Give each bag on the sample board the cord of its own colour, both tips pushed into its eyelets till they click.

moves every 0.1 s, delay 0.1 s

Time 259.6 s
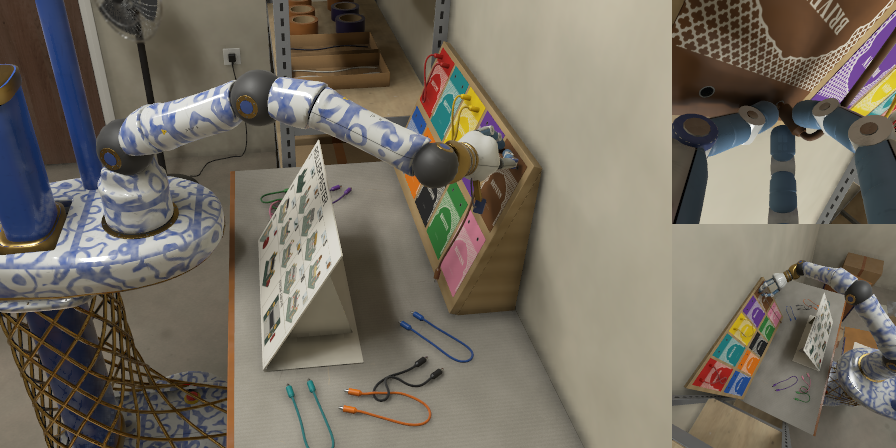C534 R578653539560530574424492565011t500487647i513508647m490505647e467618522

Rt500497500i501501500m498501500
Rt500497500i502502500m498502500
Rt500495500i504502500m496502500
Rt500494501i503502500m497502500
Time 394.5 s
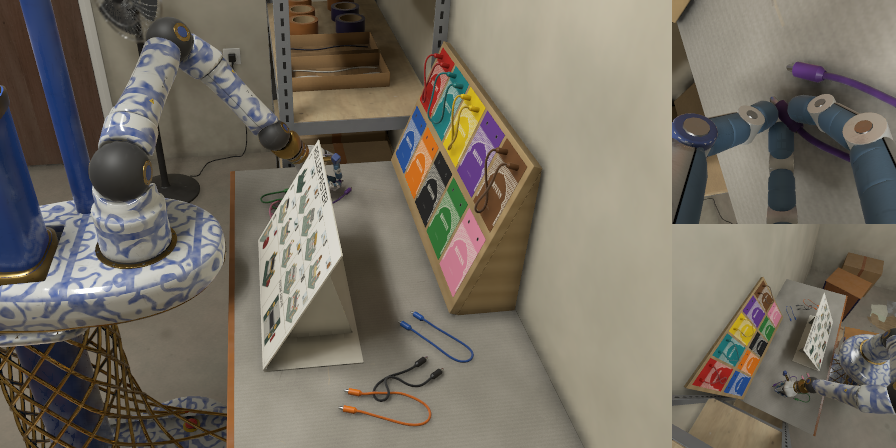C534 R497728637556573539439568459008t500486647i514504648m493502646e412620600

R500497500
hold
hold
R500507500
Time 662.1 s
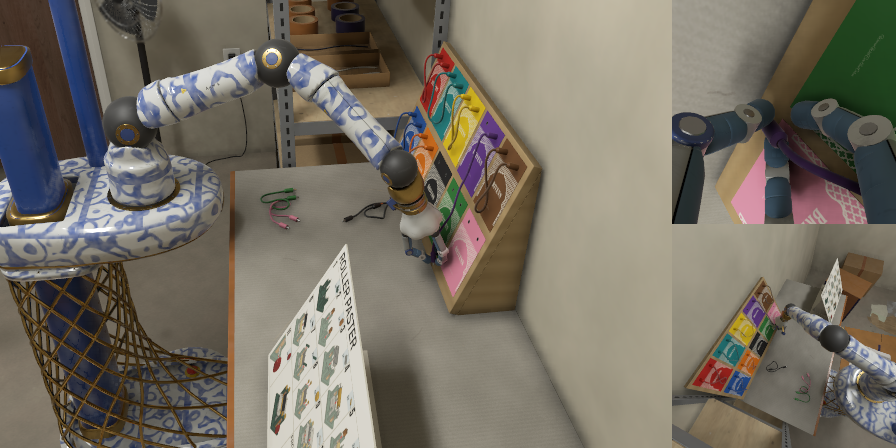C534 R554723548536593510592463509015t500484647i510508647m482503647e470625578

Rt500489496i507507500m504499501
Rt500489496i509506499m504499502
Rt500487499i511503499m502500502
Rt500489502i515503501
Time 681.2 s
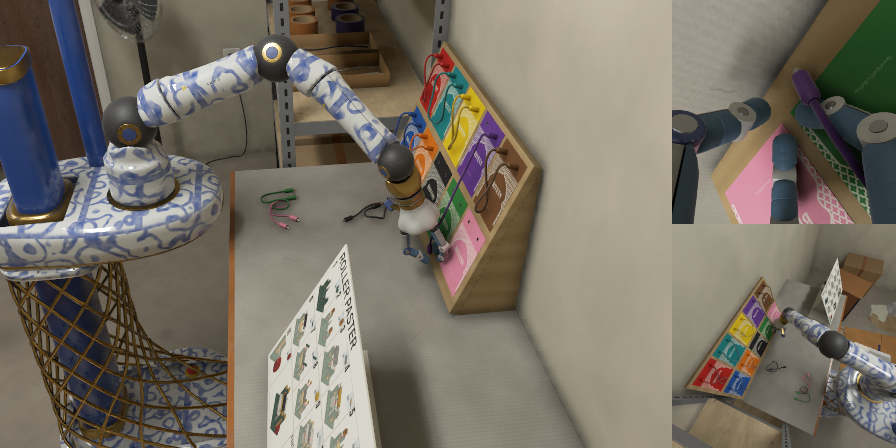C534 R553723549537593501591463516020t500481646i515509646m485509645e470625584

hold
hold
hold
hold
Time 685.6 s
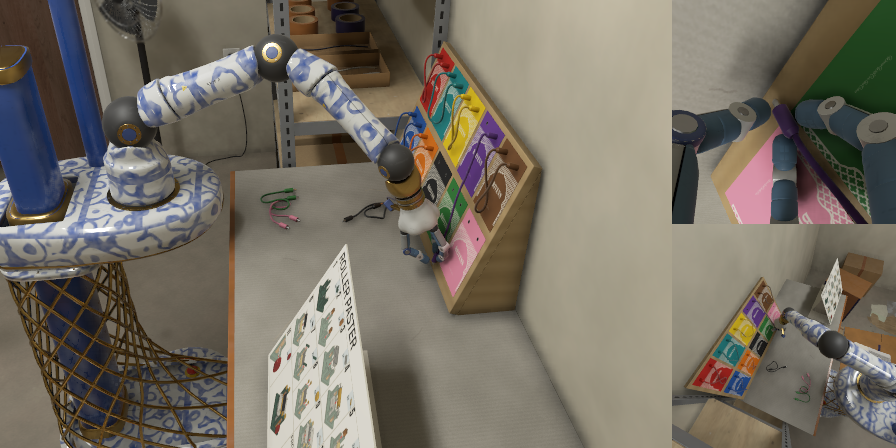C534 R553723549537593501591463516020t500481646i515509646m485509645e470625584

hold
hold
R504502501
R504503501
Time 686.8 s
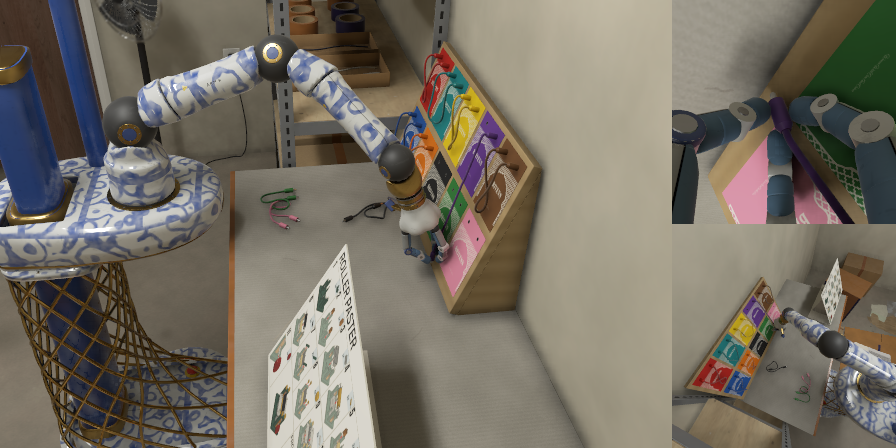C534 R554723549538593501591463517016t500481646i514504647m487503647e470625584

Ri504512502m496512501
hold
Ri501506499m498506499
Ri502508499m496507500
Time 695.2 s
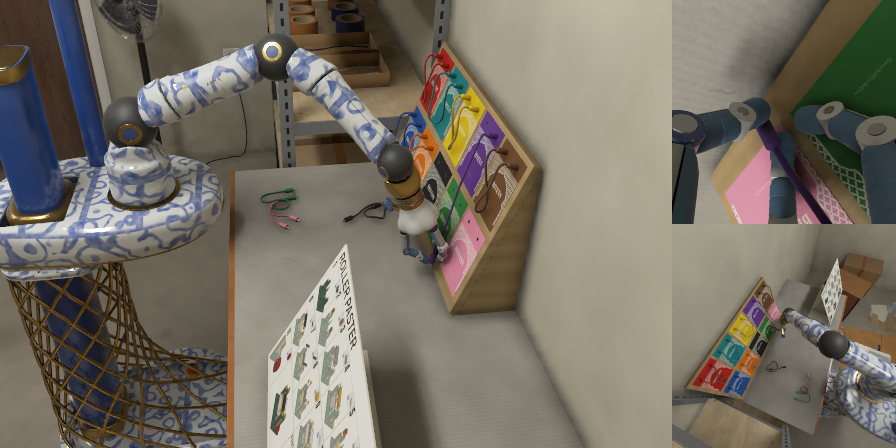C534 R553723549538593501591463517018t500481646i509512643m484507647e470624584

R505502500i508497505m499504500
hold
Ri511495505m502504499
R502502501i513497505m502507500
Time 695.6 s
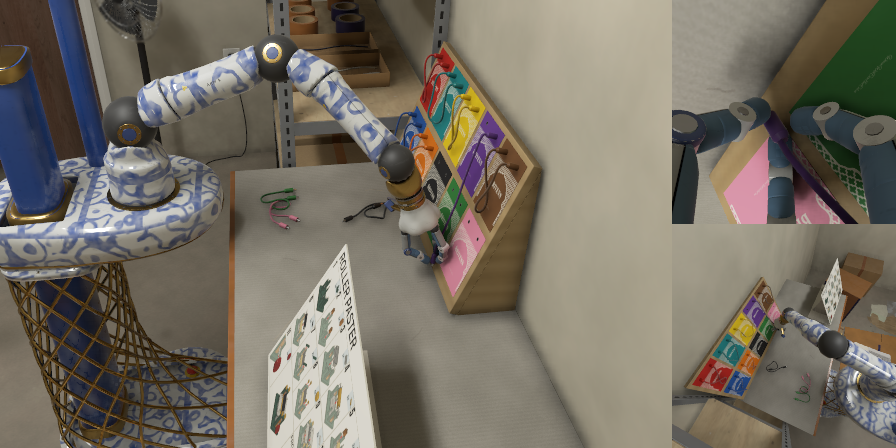C534 R554723549538593501591463516016t500481646i511508644m485506646e470625584

R502502501i514500505m501510501
Ri510505504m501513502
Ri502511502m500515503
Ri494515500m499517504
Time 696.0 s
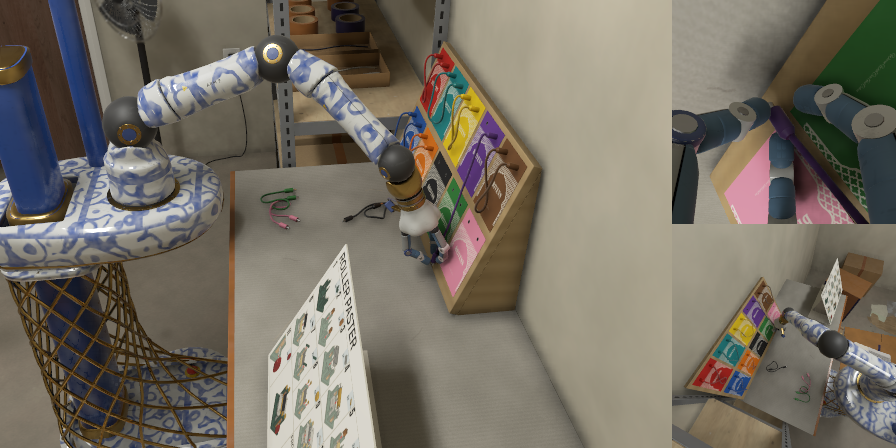C534 R554724548538593501591463516022t500481646i523504649m486506645e470625584

hold
Ri491503497m499500501
Ri489503496m498499500
Ri487503495
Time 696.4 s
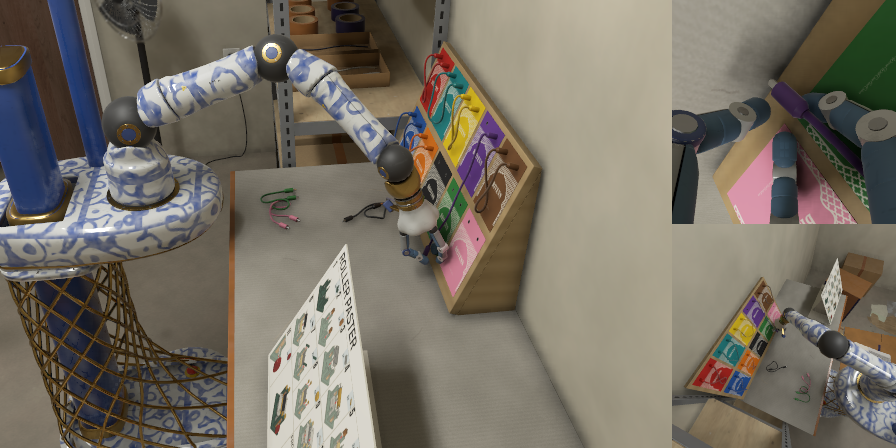C534 R553724548537593501591463516021t500481646i518508647m485508647e470625584

Ri490505497m498504500
Ri497507501m499508501
Ri506508505m499511501
hold
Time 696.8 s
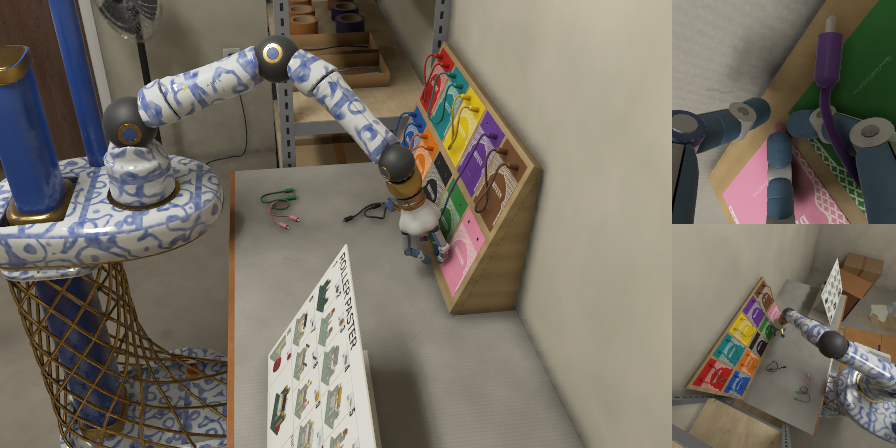C534 R554724549538593501591463517014t500481646i506508642m484505645e470625584

hold
hold
hold
Ri511500503m499501502
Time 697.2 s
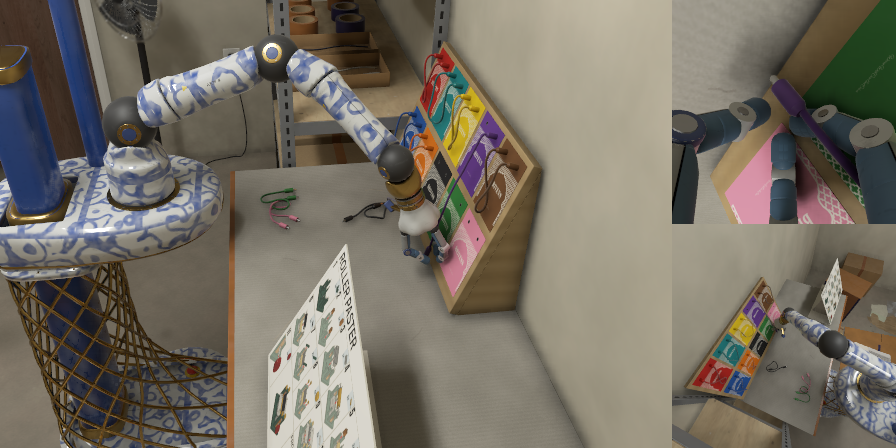C534 R553723549538593501591463516015t500481646i507509644m486508645e470625584

Ri518499505m498501504
Ri524500506m500501504
Ri522503505m499504504
Ri513508504m497509503
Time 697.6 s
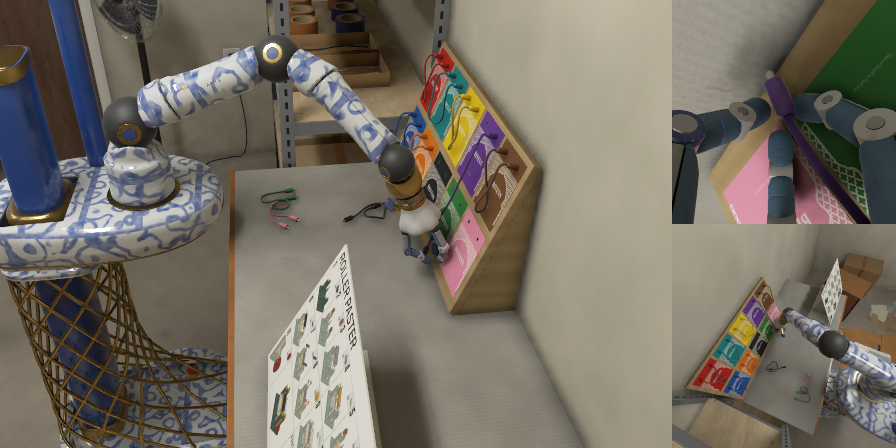C534 R554723549538593501591463516021t500481646i521505647m486505647e470625584

Ri499513502m495513502
hold
hold
Rm499503499
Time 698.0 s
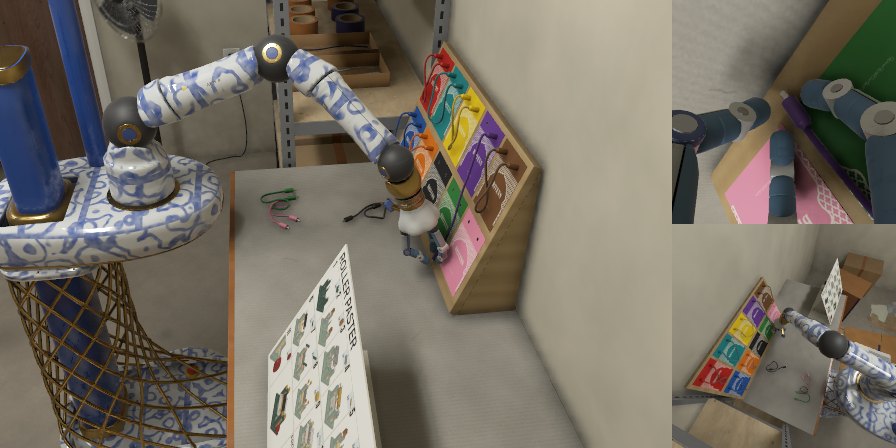C534 R553724549537593501591463517026t500481646i527506649m485507647e470625584

Rm500504499
Rm500505499
Rm500506500
Rm500507502
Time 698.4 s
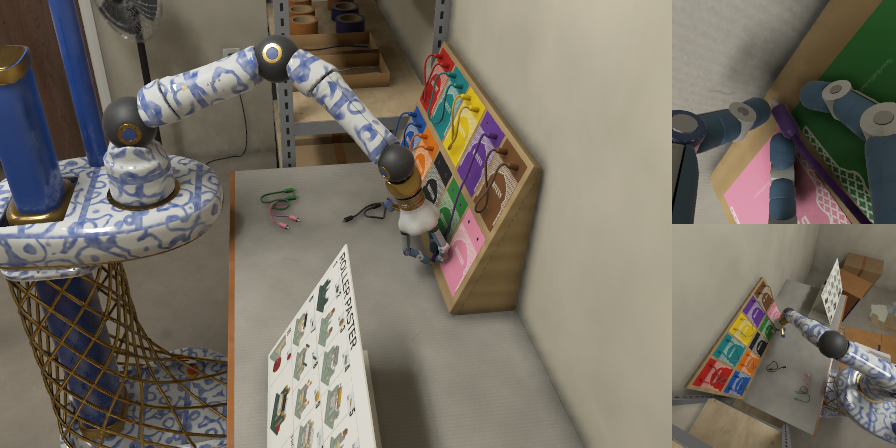C534 R553724549537593502591463517026t500481646i526506648m485507645e470625584

Rm500508503
hold
Rm499501502
Rm498501502
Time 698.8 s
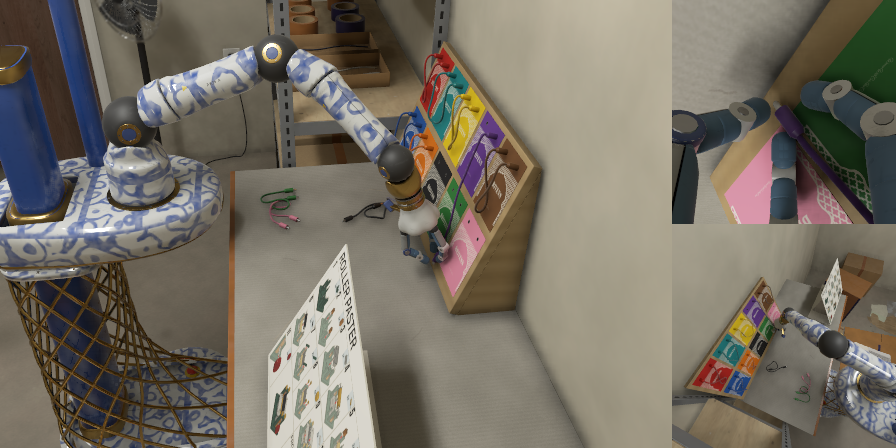C534 R553724549537593501591463517026t500481646i527506649m486508646e470625584

Rm497502502
Rt500506500i492505498m503499502
Ri482499497m514494495
Ri483499498m514495495
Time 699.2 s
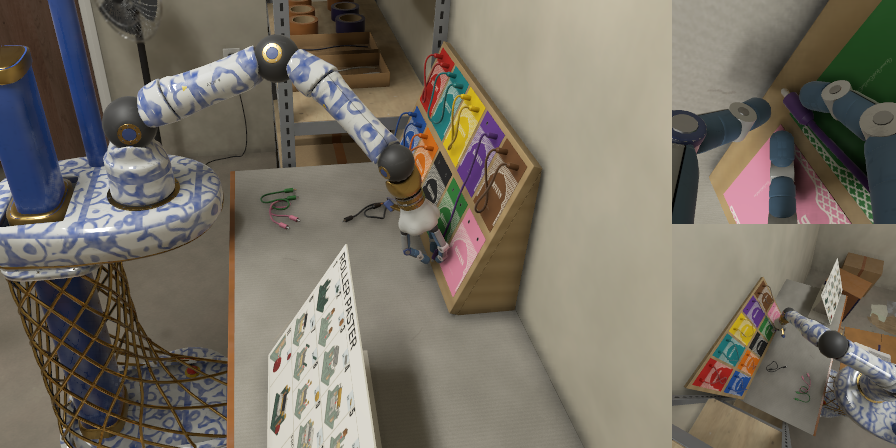C534 R553723549537593501591463517023t500482646i526505648m486506647e470625584

Ri487500499m511496495
Ri491503499
Rt500502500m508498497
hold
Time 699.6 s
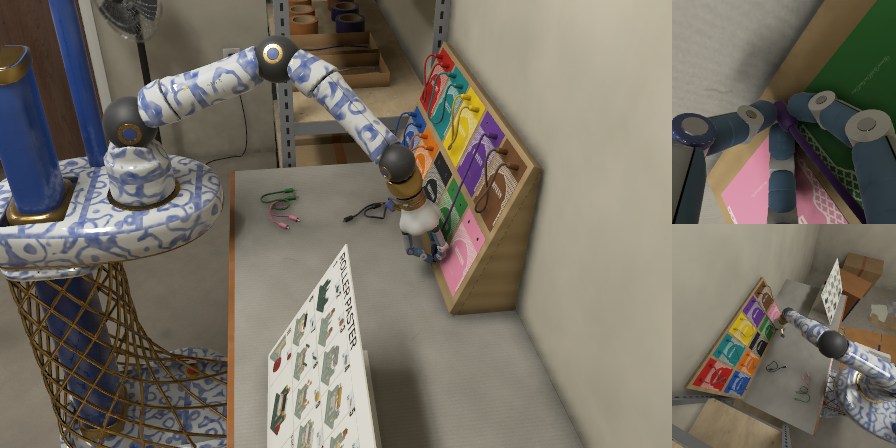C534 R554724549538593501591463517009t500486647i516503647m493502645e470625584

Rt500503499
Rt500504498
Rm508498496
hold
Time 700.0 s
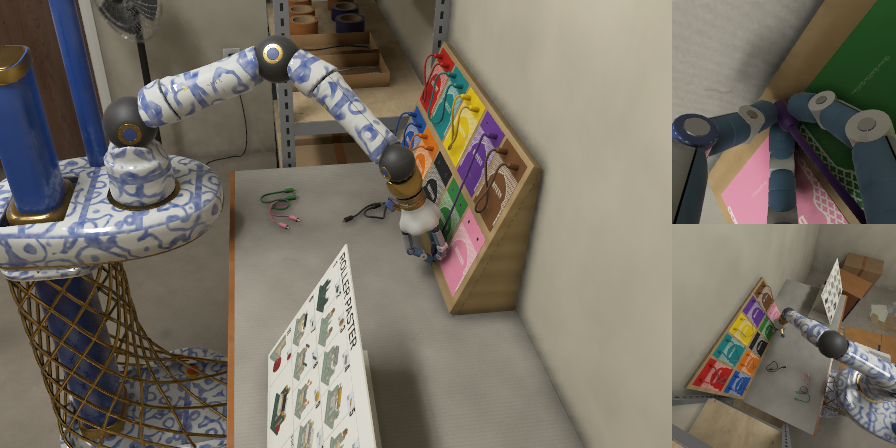C534 R554724549538593501591463517009t500486647i516503647m493502646e470625584

hold
R498500499
R495498499
R491496499
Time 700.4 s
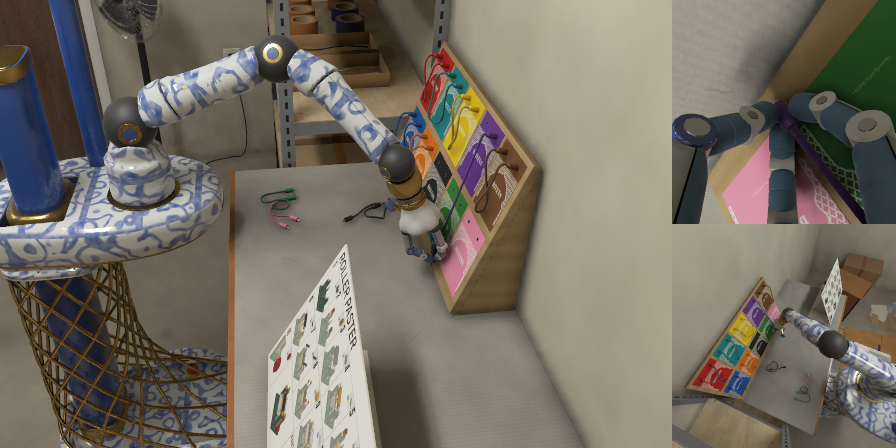C534 R554724549538593501591463517008t500487647i516504648m493502646e470625584

R489493499t500497501i490499497
R489490498t500495502i489497497m508500497
R490489498t500497501i488496497m507500497
R493493499t500501500i488496496m507502498
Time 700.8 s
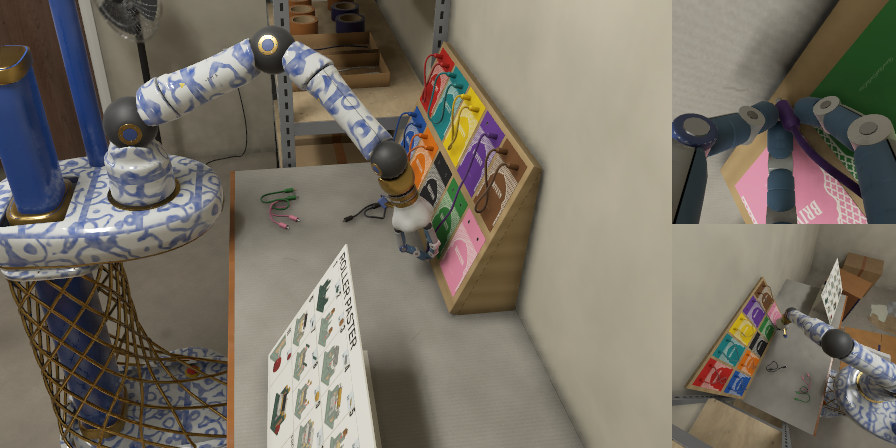C534 R549721548538593501591462517009t500486647i514508649m494500645e467619584

Rt500502499m506503498
Ri488495496
hold
R500499501501501500500
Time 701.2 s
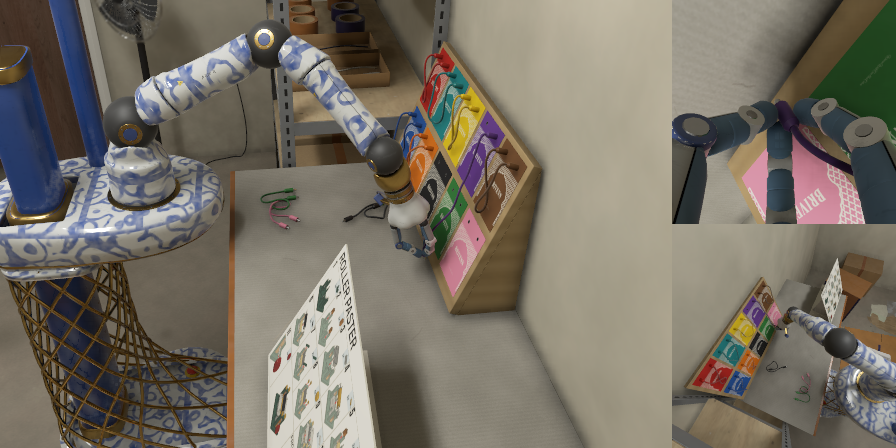C534 R548719548538593501591463517008t500487647i513508650m492501646e466617584

R500494503505508499500
R501488504509516499500
R501483506512522499500
R501481508515526498500
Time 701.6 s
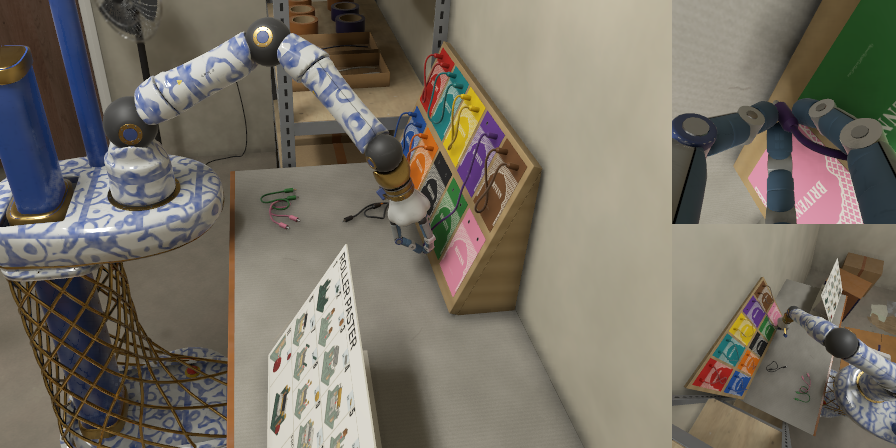C534 R548716549539592503592461502008t500487646i512508650m492501646e466616585

R500480508517528498500e493490505
R500479507517527499500
R501480508517527500500
R501480508518527500500
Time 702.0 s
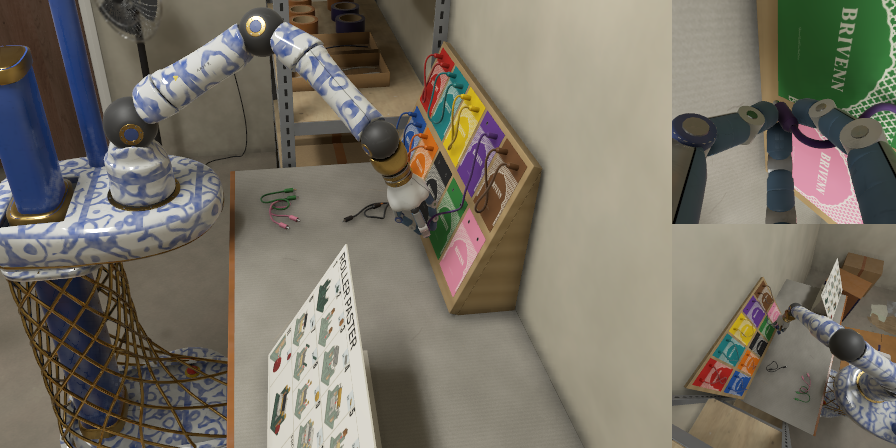C534 R548707553543590509583465456008t500487646i512508650m492501646e462611587

R501480508518527500500
R501479508519527501500
R501479508519526502500
R501479507519526502500e494493504
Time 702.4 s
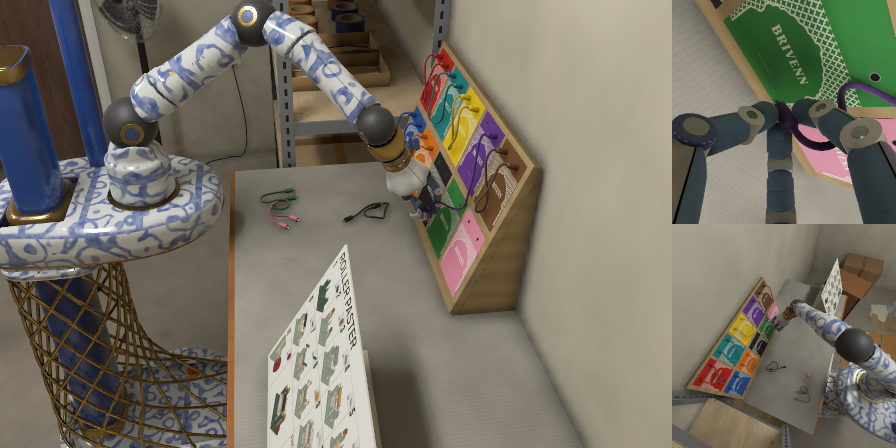C534 R549698557547587515556484418008t500487646i512508650m492501646e459606587

R501480508519526502500
R501480509520525503500
R501480507520525503500
R502479507520525504500
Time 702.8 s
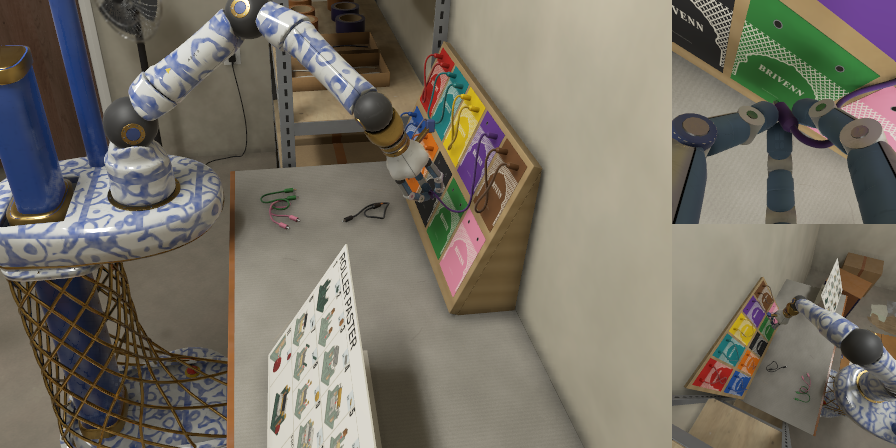C534 R549689561550584521519513403008t500487646i512508650m492501646e456603589

R503479508521525504500
R504480507521525504500
R505480506521524505500
R506480505521523506500e499499500
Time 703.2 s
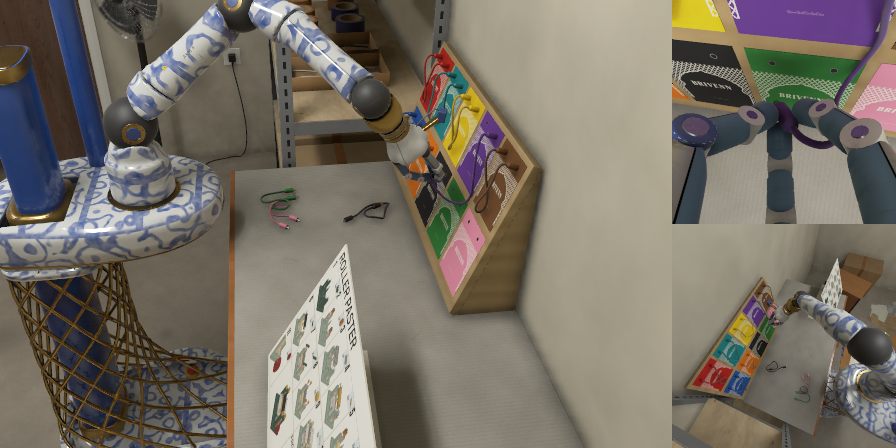C534 R551679564554580526480543412008t500487646i512508650m492501646e453599588

R507480505522523506500e499500500
R507480505522523506500
R507479504522523507500
R507480505522523507500
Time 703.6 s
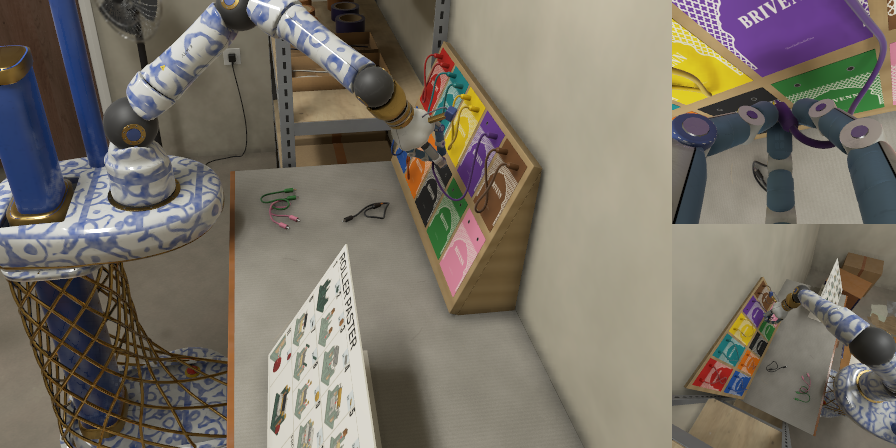C534 R554670566557576532448564443008t500487646i512508650m492501646e452599588

R507480505522522507500
R507479505523521508500
R507480505524521509500
R507480505524521509500
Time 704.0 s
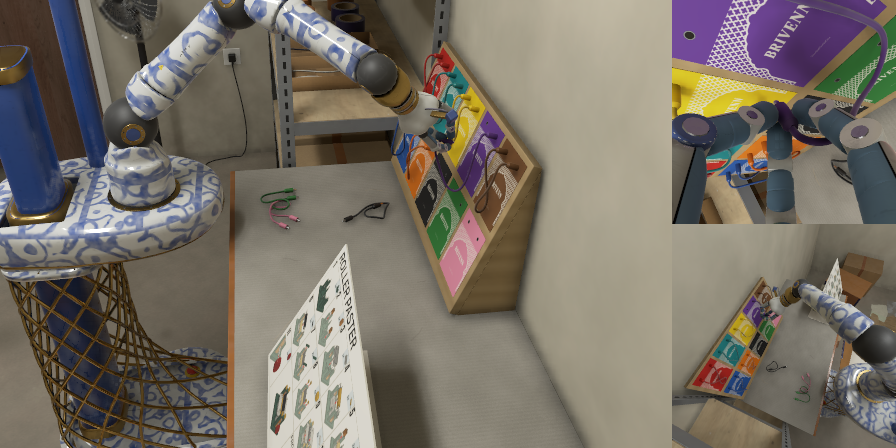C534 R557661569560571537427568488008t500487646i512508650m492501646e452598586

R507480505523521509500
R508481505523520509500e502501500
R512485505521517508500
R517490505517513507500
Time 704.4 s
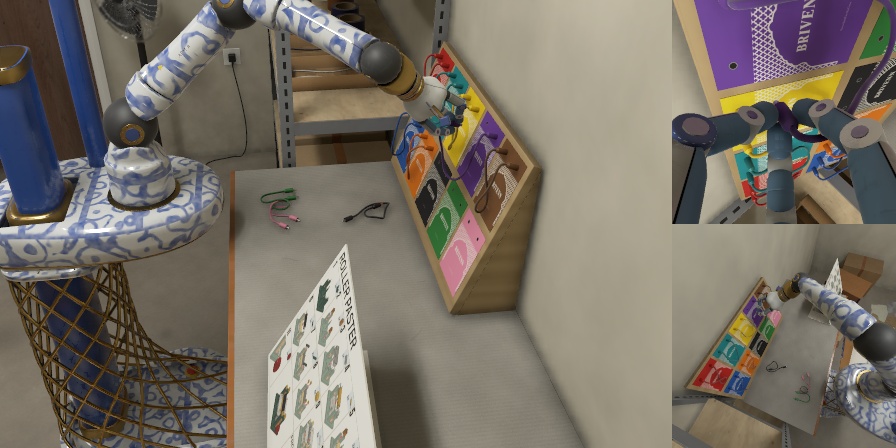C534 R560652571563565543422552535008t500487646i512508650m492501646e452597585

R519497504510508504500
R516503503
R509503501
hold
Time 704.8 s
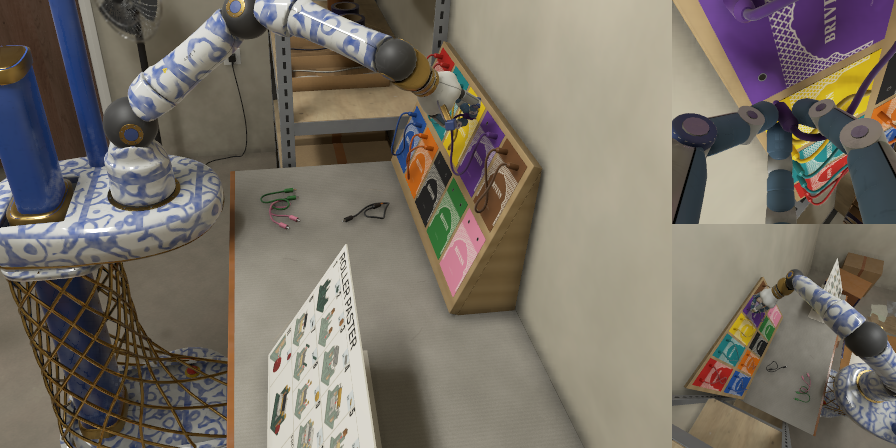C534 R568650573563563545424539553008t500487646i512508650m492501646e456602583

R500500500
hold
hold
hold
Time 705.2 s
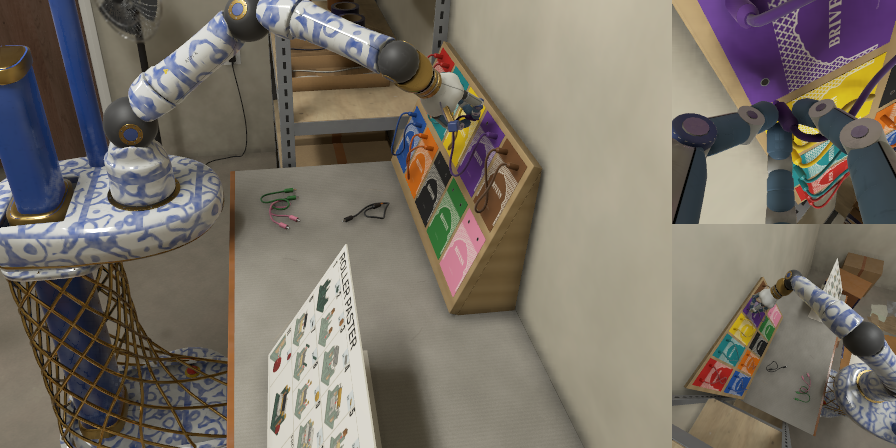C534 R568651573564563545425539553008t500487646i512508650m492501646e457603583

hold
hold
R501500497500500501500
R503501494
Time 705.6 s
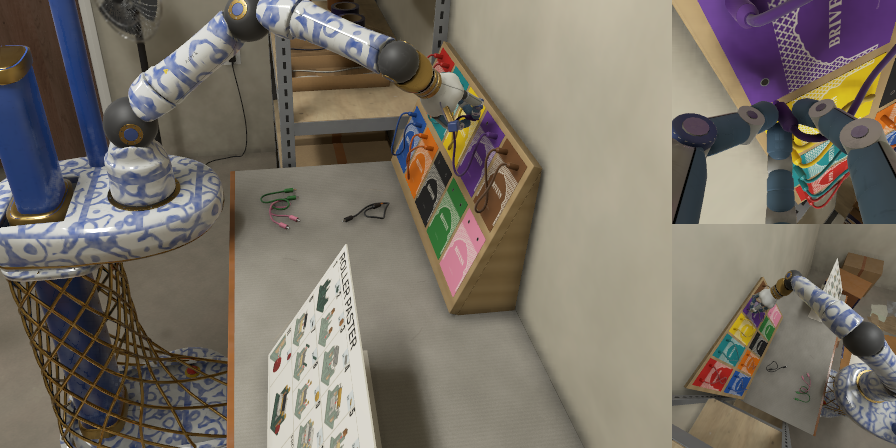C534 R568651573564563545425539553008t500487646i512508650m492501646e457603583

R505502495500500501500
R506502498500500502500
hold
R501500499
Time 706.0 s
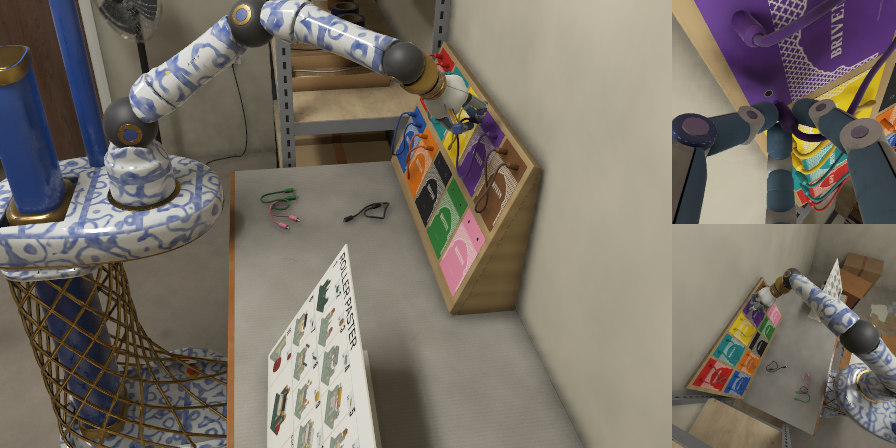C534 R570651572562564545424537552008t500487646i512508650m492501646e459605581

hold
hold
hold
hold
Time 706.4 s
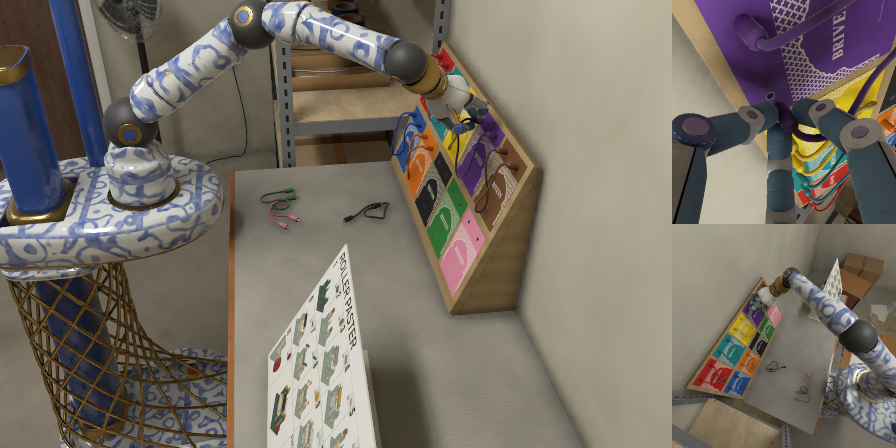C534 R571651571562565545423537552008t500487646i512508650m492501646e460606580

hold
hold
hold
hold
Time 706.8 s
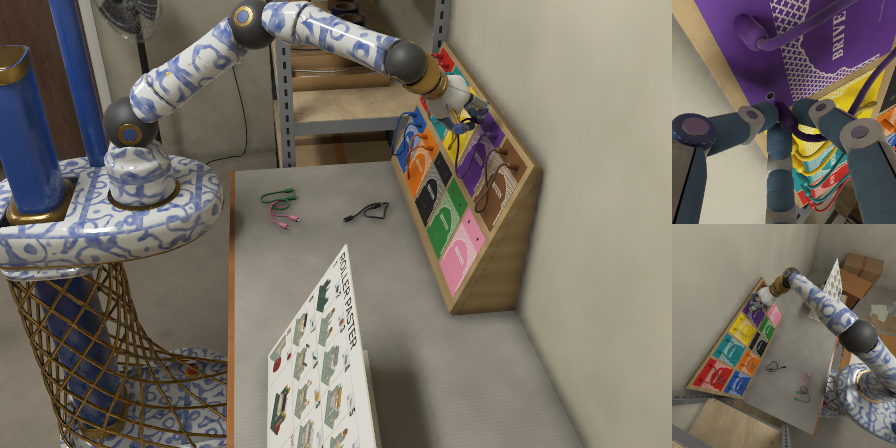C534 R571651571562565545423537552008t500487646i512508650m492501646e460606580

hold
hold
hold
R502500500501496501500
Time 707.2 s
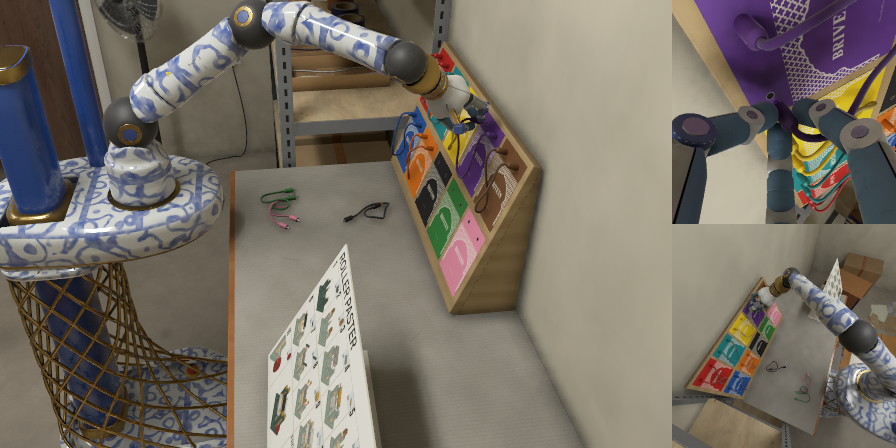C534 R571651571562565545423537552008t500487646i512508650m492501646e460606580

R504501500502493502500
R504502500502495502500
R503502502
R503501503
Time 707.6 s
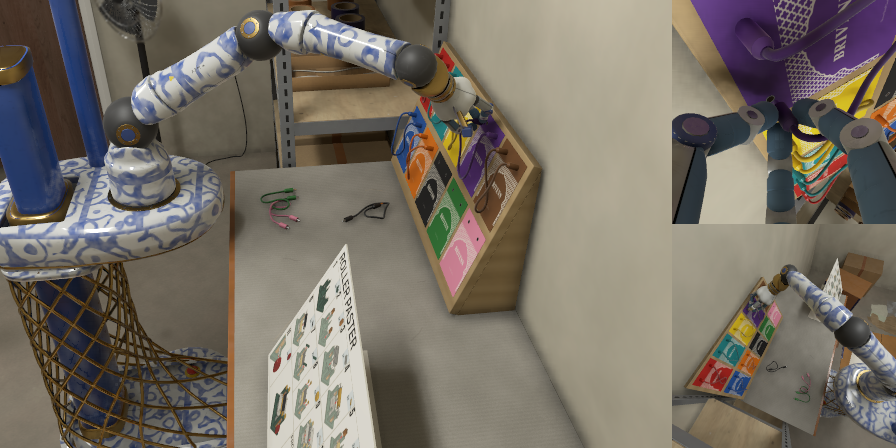C534 R572652572557565550419534548008t500487646i512508650m492501646e463610576

R503501503
R502501501
R502500501
hold
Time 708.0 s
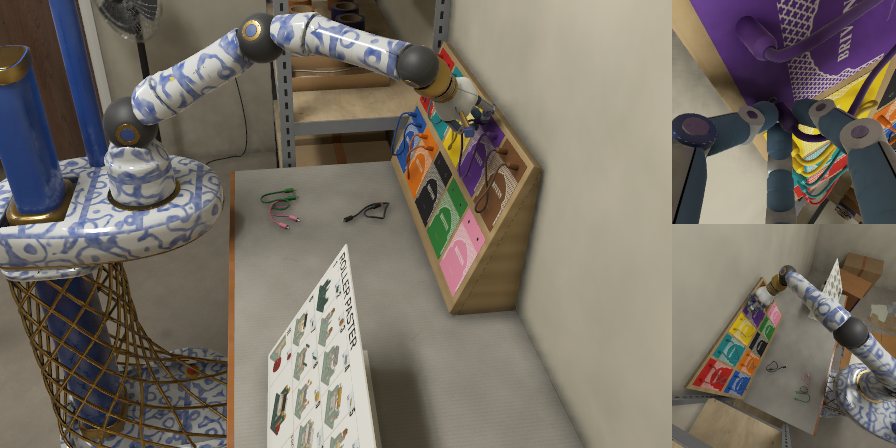C534 R573653573557565550419534548008t500487646i512508650m492501646e464611576

hold
hold
hold
hold
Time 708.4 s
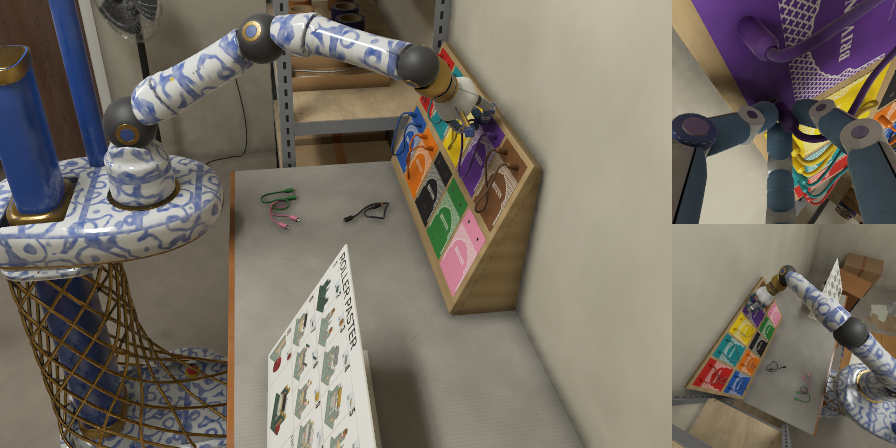C534 R573653573557565550419534548008t500487646i512508650m492501646e464611575

hold
hold
hold
hold
hold
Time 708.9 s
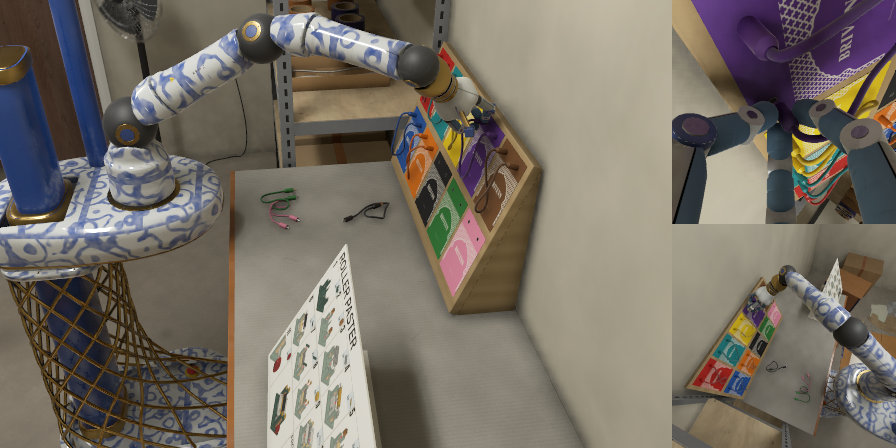C534 R573653573557565550419534548008t500487646i512508650m492501646e464611575

R502501501
R503502502
R504501502
hold
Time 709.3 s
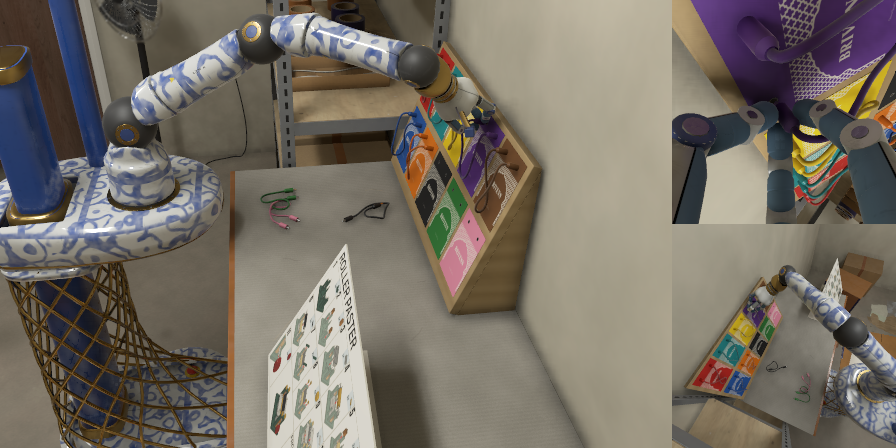C534 R573653573557565550419534548008t500487646i512509650m492501646e464612575

R504502501
R504502500
R503503500
R503504501
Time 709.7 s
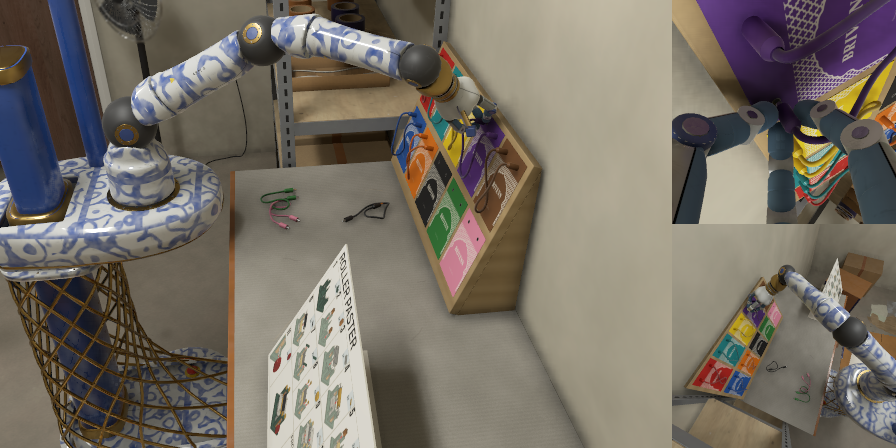C534 R574652573557565550419534548008t500487646i512509650m493501645e464612575

hold
R503502502
hold
hold
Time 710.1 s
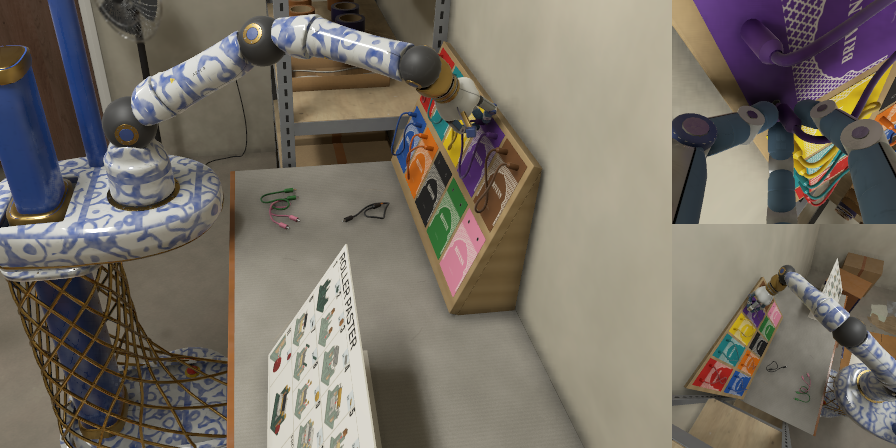C534 R574653573557565550419534548008t500487646i512510651m493501645e464612575

hold
R500501501
R498500500
R499500499
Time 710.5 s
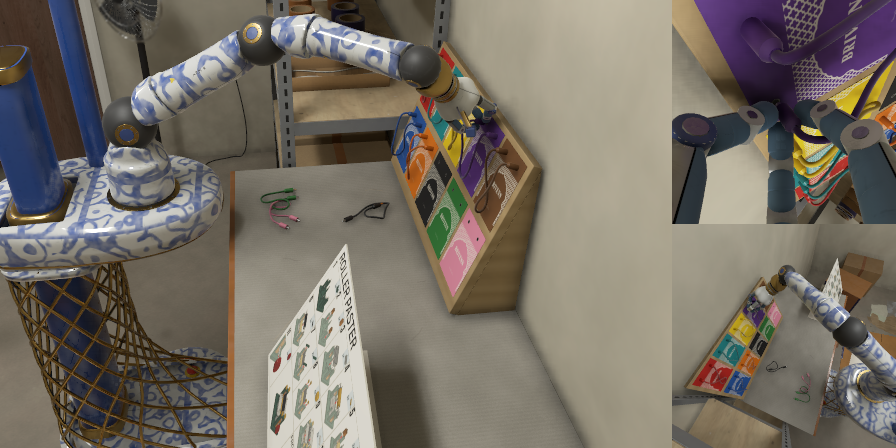C534 R574653573557565550419534548008t500487646i512509651m493501645e464612575

R500499498
R501500499
R502500500
R503500500
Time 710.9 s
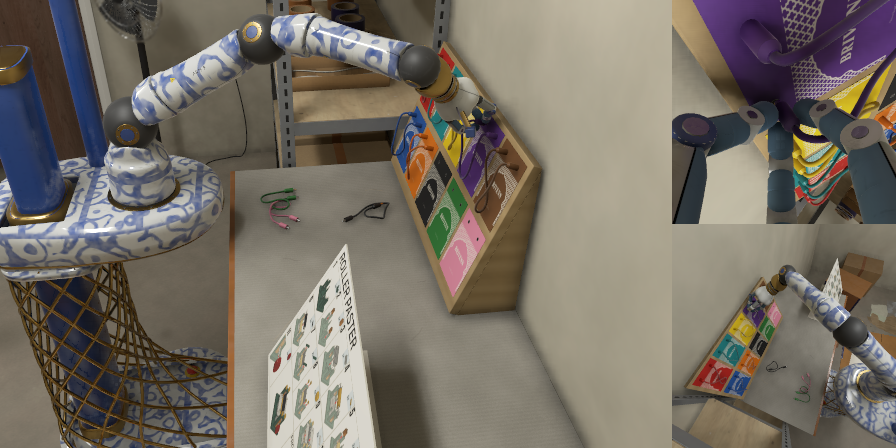C534 R574653572557565550419534548008t500487646i512509651m493501645e464612575

R503502500
R502502501
hold
hold
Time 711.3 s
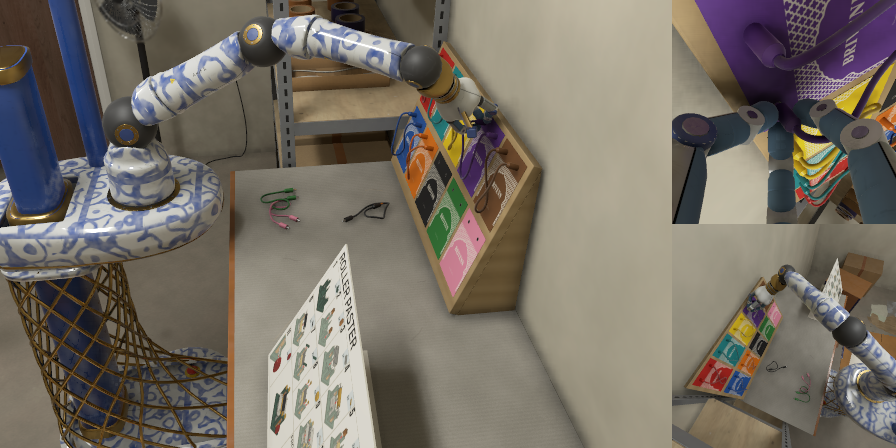C534 R574653572557565550419534548008t500487646i512509651m493501645e464612574

hold
R502501501
R503501501
hold
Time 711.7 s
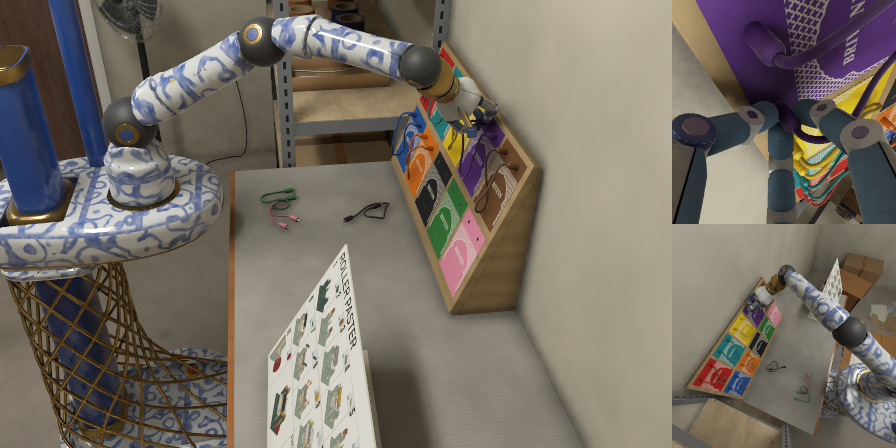C534 R574653572557565550419534548008t500487646i512509651m493501645e464612574

R503501501
R503502501
R502503500
R502503501
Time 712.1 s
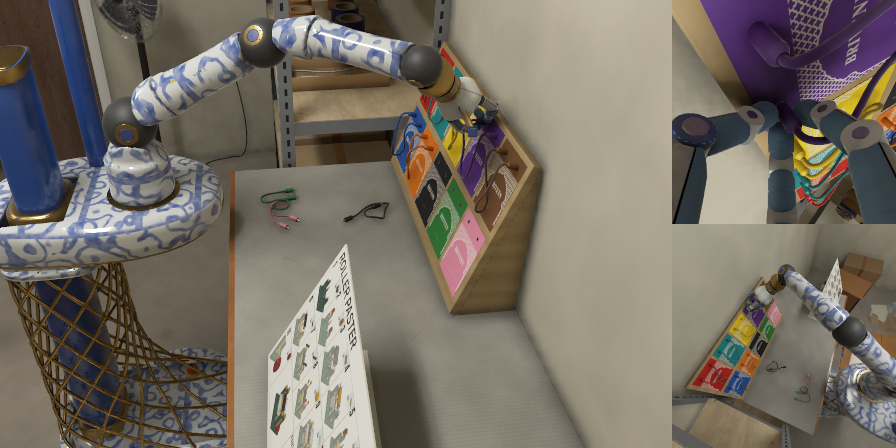C534 R574652572557565550419534548008t500487646i512510651m493502645e465613574

hold
hold
hold
hold
Rt500497500i502498495m492508502
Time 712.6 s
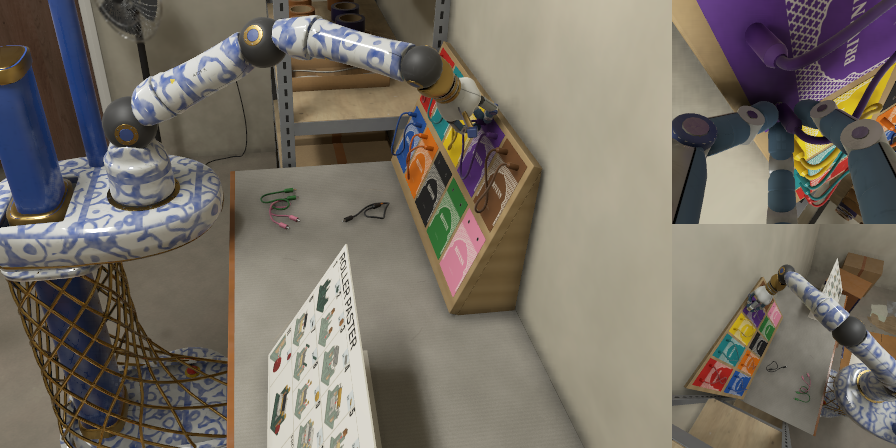C534 R574653572557565550419534548008t500487646i512510651m493502645e465613574

Rt500495500i504499494m489510502
Rt500496500i504499494m488511502
Ri504501498m494504501
Rt500496501i502501501m500499500
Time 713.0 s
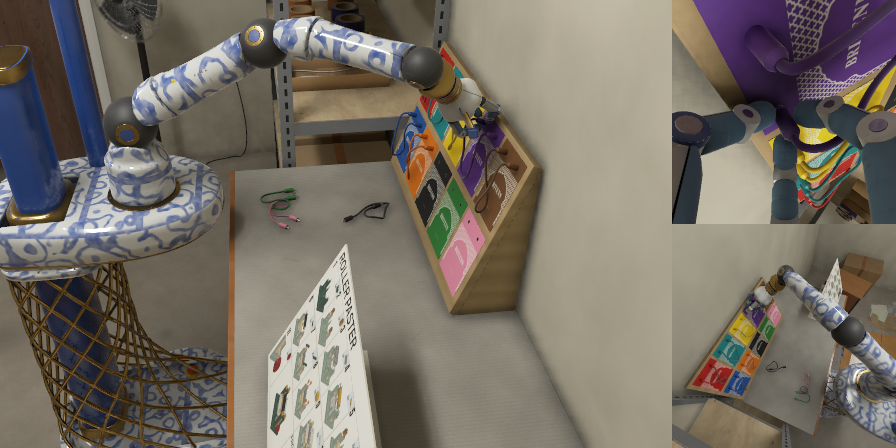C534 R575653573557565550419534548019t500484646i515508644m483511647e465613574

Ri500501502
R500499500500503497500t500496502
R497499500498508491500t500496502i499500501e485478525
R495500501497512486500t500495502
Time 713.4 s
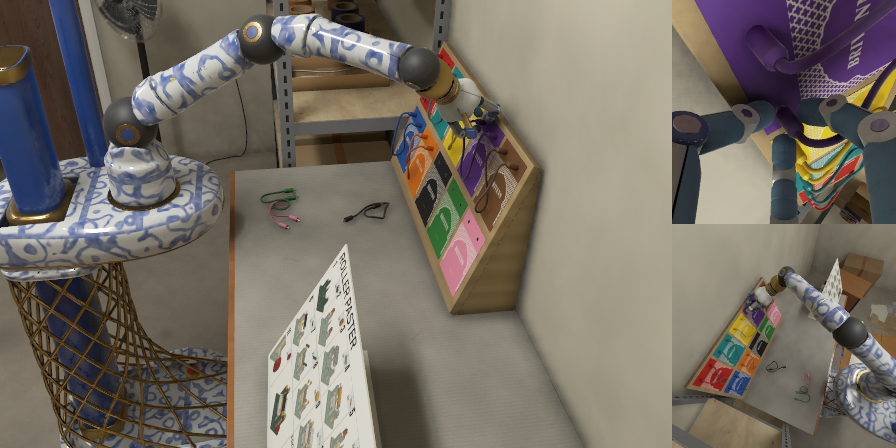C534 R575653572561563548422537551020t500484646i516510646m484509647e464612576

R494501503496515484500
R494503502496517484500t500501500
R494503502496516485500e479483525
R495503501496512490500
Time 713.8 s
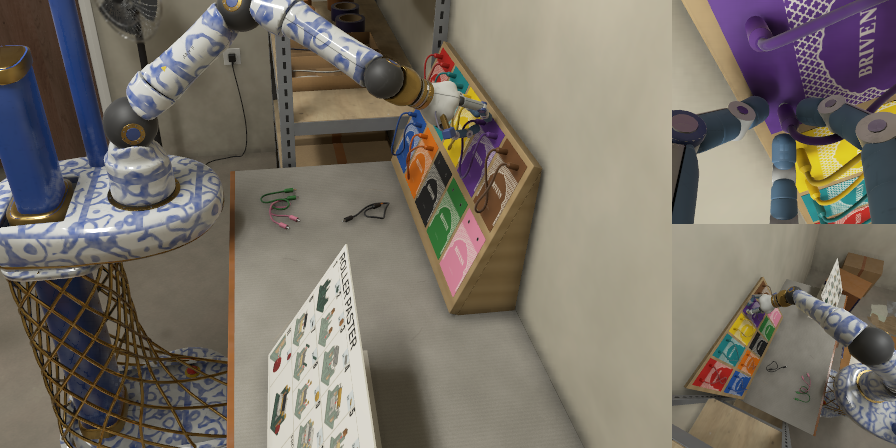C534 R573653573584547529447556563021t500480647i516509647m484509647e453599588

R498502500498506496500
hold
hold
hold
